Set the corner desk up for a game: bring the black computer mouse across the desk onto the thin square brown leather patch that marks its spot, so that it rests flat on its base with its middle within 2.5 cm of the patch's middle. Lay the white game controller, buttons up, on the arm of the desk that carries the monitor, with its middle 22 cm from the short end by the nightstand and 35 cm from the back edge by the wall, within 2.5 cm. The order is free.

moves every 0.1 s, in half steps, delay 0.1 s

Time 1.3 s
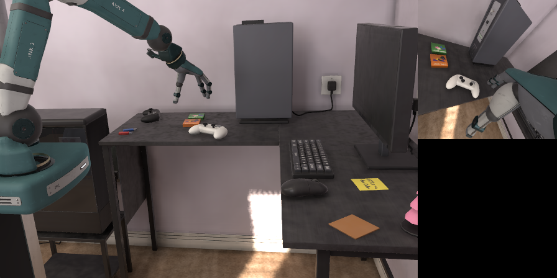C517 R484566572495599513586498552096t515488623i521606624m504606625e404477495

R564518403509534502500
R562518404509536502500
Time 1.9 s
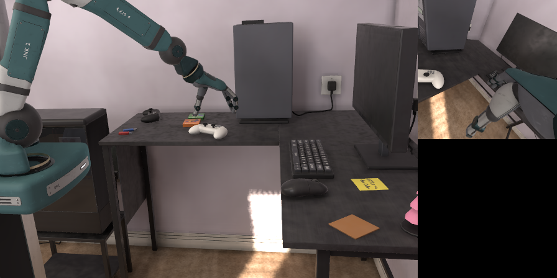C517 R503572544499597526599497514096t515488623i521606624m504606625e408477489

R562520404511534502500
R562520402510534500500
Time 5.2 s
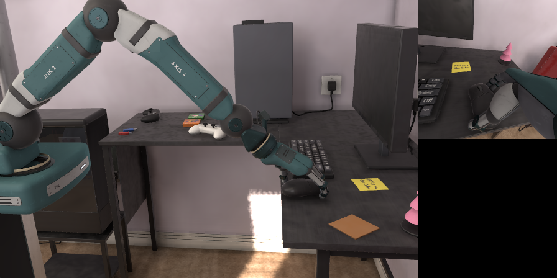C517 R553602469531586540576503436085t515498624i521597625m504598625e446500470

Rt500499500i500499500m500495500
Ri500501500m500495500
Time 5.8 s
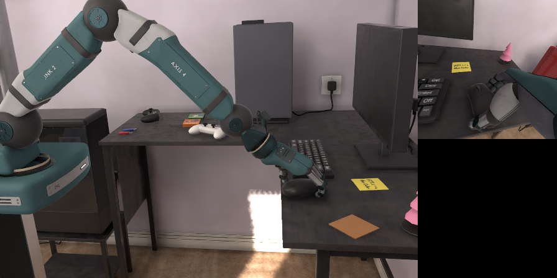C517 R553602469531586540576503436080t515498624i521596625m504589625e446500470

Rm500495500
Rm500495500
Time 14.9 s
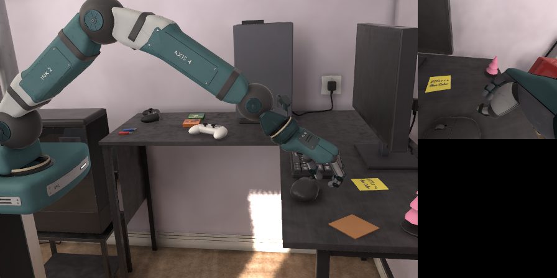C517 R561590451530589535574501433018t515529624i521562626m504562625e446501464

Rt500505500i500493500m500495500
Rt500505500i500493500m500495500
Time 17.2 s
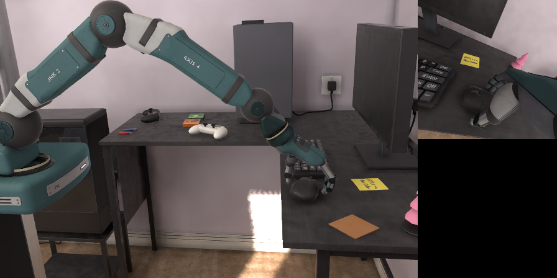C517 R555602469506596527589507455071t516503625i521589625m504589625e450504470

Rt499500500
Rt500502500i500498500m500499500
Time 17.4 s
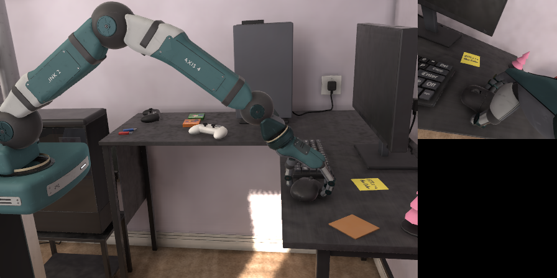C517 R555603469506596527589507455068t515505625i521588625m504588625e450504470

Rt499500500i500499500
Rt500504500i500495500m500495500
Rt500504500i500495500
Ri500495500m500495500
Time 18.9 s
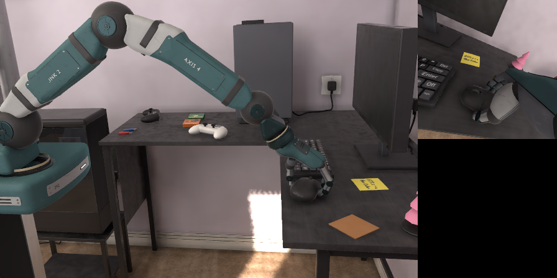C517 R555603469506596527589507455053t515511624i521578625m504580625e450504470

R500478498
R502458491
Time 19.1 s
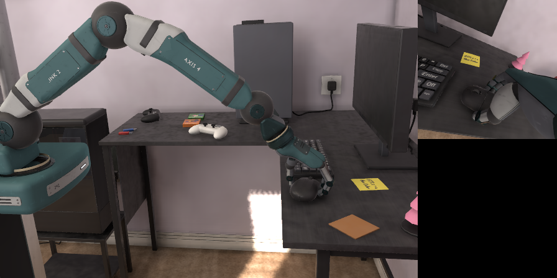C517 R555602469506596527589507455053t515511624i521578625m504580625e450504470

R512446467500504498500
R521450441499508496500
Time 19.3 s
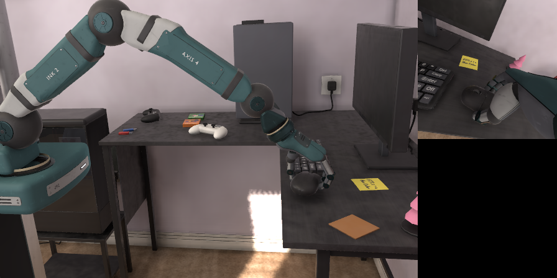C517 R555597467507596527589507455053t515511624i521578625m504580625e448503470

R529466423496508493500
R530484414494508489500
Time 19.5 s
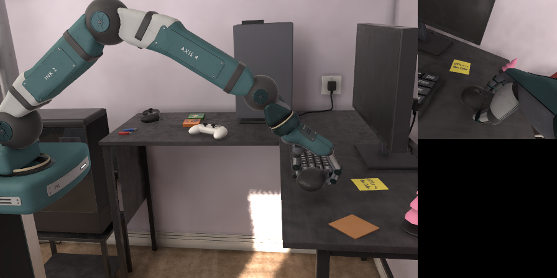C517 R558592460509596526587505452053t515511624i521578625m504580625e448502468

R531494412493506485500
R531500410491506484500
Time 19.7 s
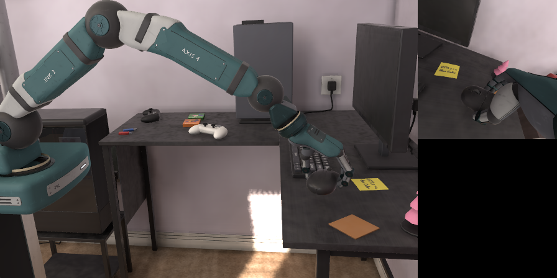C517 R562591451514596524586500449053t515511624i521578625m504580625e449504465

R531508410491506486500
R528518415491506487500
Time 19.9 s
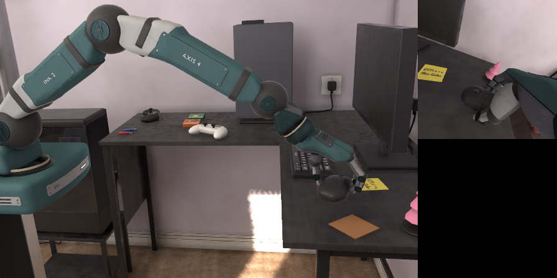C517 R566591441520596520585493448053t515511624i521578625m504580625e450506462

R520526437494504489500
R510532461494502493500
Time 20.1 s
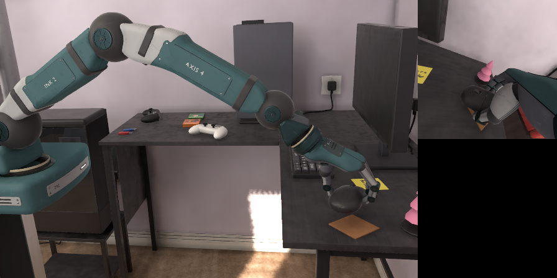C517 R569593433524596517583488446053t515511624i521578625m504580625e452510458

R505522483t500513499i500492499
R501508494500500498500
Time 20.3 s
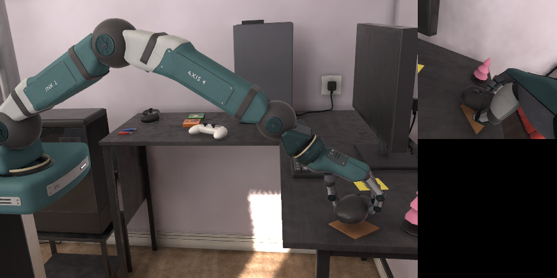C517 R570597430526595515583486446053t515511624i521578625m504580625e453513456

hold
R500498498500500498500
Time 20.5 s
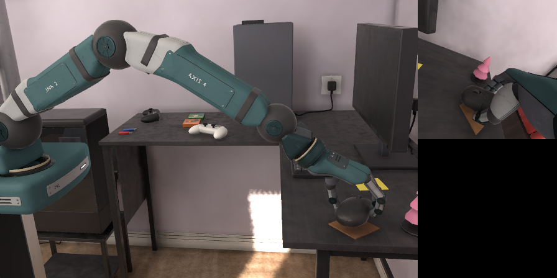C517 R570597430527595515583485446053t515511624i521578625m504580625e454514456

hold
hold
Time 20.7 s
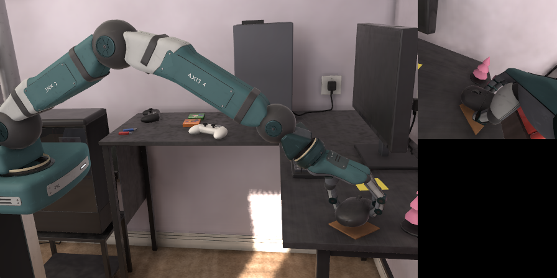C517 R570597429527595515583485446053t515511624i521578625m504580625e454514456

R498512500
R498524500
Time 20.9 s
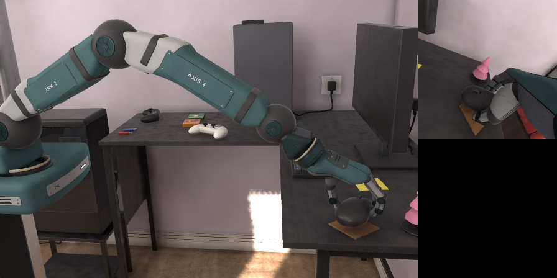C517 R570597429527595515583485446053t515511624i521578625m504580625e454514456

R498526500
R498518500t500510499i500494499m500496499
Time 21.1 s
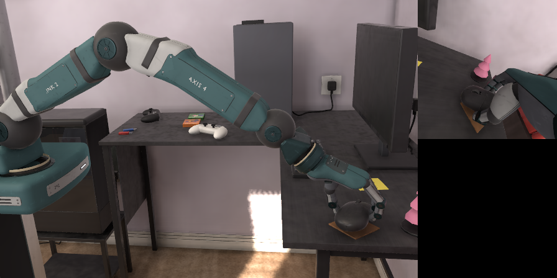C517 R570600429527595515583485446053t515511624i521578625m504580625e454515456

Rt500503500i500498500m500499500
Rt500499500i500501500m500501500
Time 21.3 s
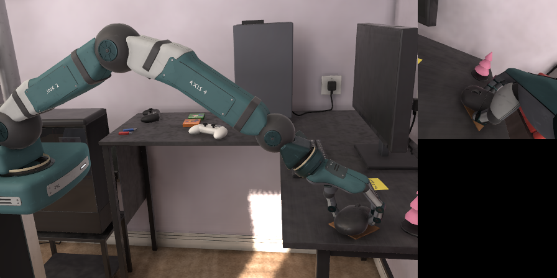C517 R569602429527595515583485446054t515511624i521578625m504580625e455515456

Rt500497500i500503500m500503500
Rt500495500i500505500m500505500
Rt500488500i500515500m500512500
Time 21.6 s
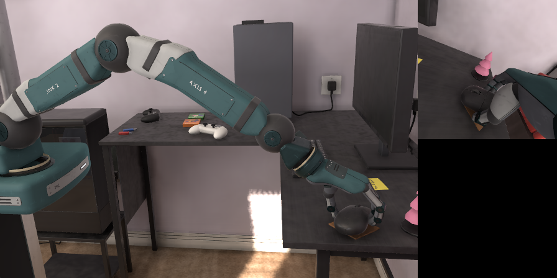C517 R569602429527595515583485446058t515508624i521580625m504582625e455515456

Rt500492500i500512500m500510500
Rt500496500
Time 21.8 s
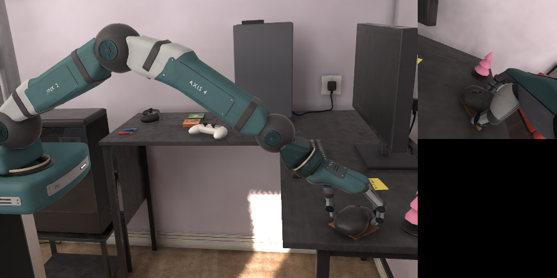C517 R569602429527595515583485446072t515502625i521589626m504589625e455515456

hold
hold
R500474500
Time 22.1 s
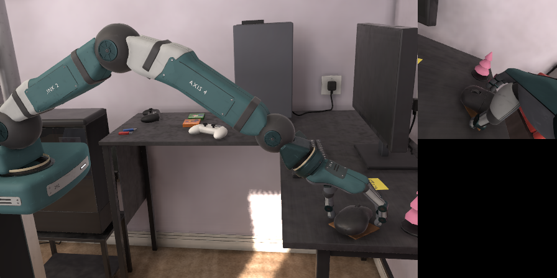C517 R569602429527595515583485446078t515500625i521593625m504593625e455515456

R499446504
R490432531500496500500
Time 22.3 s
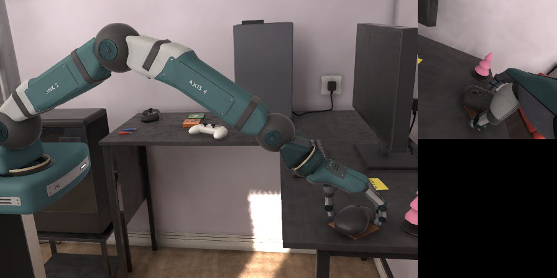C517 R569600429527595515583485446078t515500625i521593625m504593625e454515456

R478440562500490502500
R470458586498486502500
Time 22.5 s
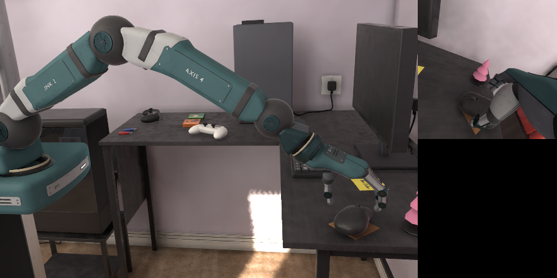C517 R569593432527595515583485447078t515500625i521593625m504593625e452510457

R467478599498484502500
R468492604497482505500
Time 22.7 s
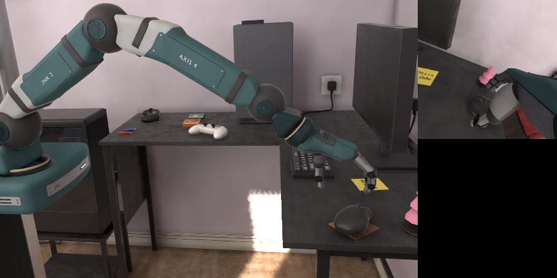C517 R565588441526595516586485451078t515500625i521593625m504593625e448504461

R468498604497480505500i500499500
R466498605495480505500t500504500i500496500m500498500
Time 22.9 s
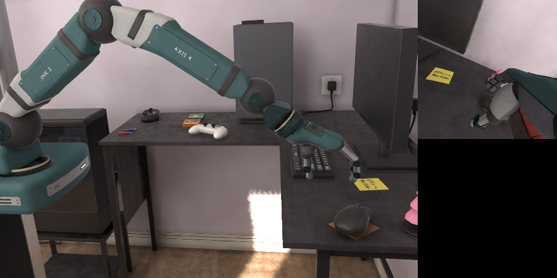C517 R562587451524596516589485457078t515500625i521593625m504593625e446500465

R467498607495478505500t500502500i500498500
R467498609495478505500t500504500i500497500
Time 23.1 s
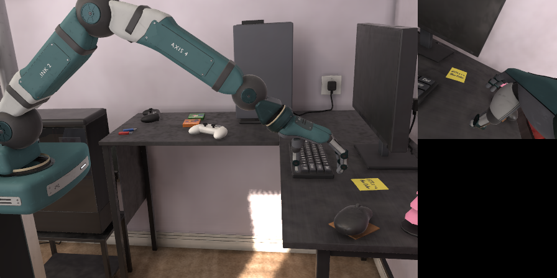C517 R558587462521596516592486464076t515501625i521592625m504593625e443497469

R467498607497478505500t500500499i500501500
R467498607495476503500t500500499
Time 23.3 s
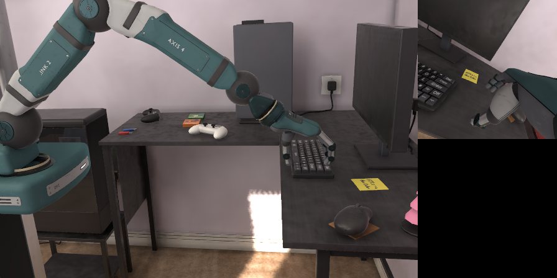C517 R554587473518597516595487472073t515503625i521590625m504591625e441495473

R465498607495476503500t500499500i500501500
R465498607495476505500
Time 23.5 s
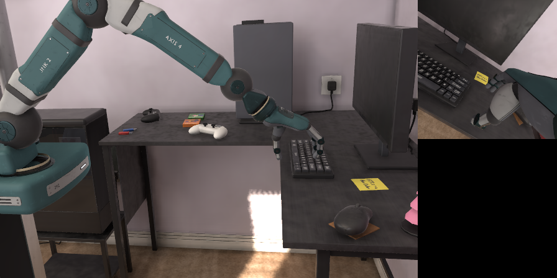C517 R551586484516597516597487481073t515503624i521591625m504591625e439493477

R465498607495476505500
R463500608495474503500
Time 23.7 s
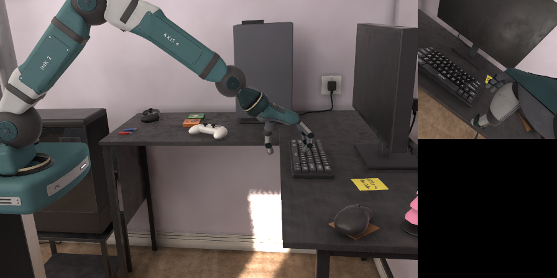C517 R547586495513598515599488490073t515503624i521591625m504591625e437491480

R461500608495474503500
R460500606493474504500
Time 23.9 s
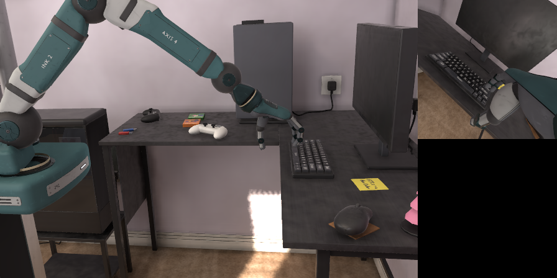C517 R543586506511598514599489500073t515503624i521591625m504591625e435490484

R460500606493474504500
R458500606494472501500
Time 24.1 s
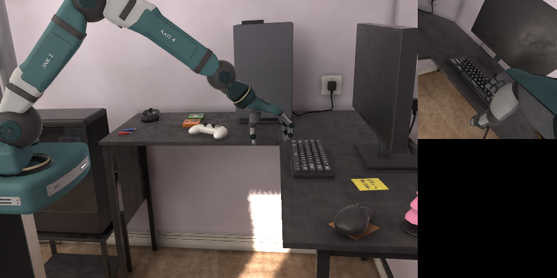C517 R538586517508599512599491510073t515503624i521591625m504591625e434490488

R456500607494472501500
R456500605495474503500
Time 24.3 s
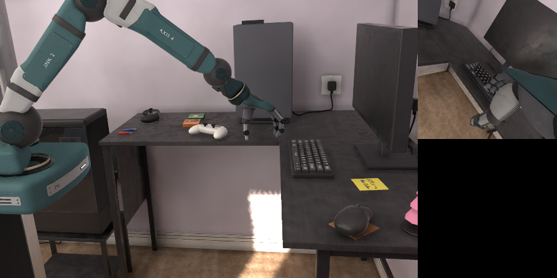C517 R534586528507599510598492520073t515503624i521591625m504591625e432489491

R456500605495474503500
R454500605494474501500
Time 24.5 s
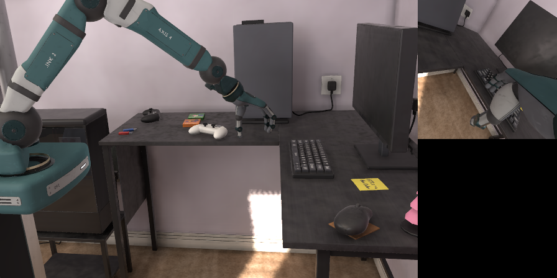C517 R530586539505600508595493530073t515503624i521591625m504591625e431490495

R452500604494474501500
R452502604494474501500
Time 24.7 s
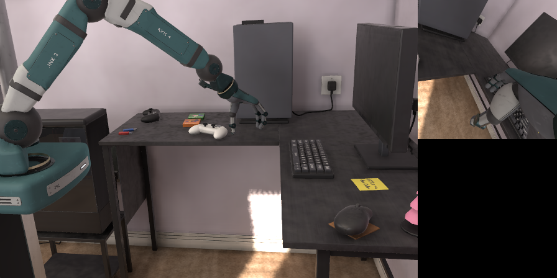C517 R525586549504600506592494539073t515503624i521591625m504591625e430490499

R452504604494474501500
R452502604494474499500
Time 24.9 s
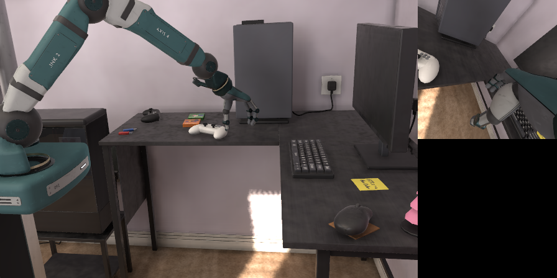C517 R520587560503600504588496548073t515503624i521591625m504591625e429491503

R449502602496474499500
R449502602496476501500
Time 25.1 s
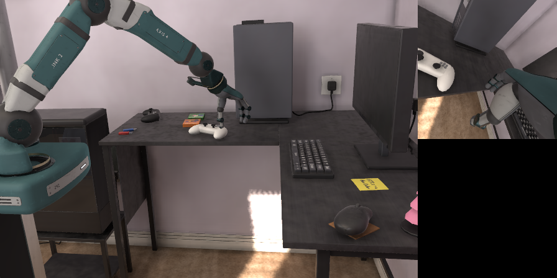C517 R515587571503600501582497557073t515503624i521591625m504591625e429492507

R451500602496478501500
R451502602496478501500
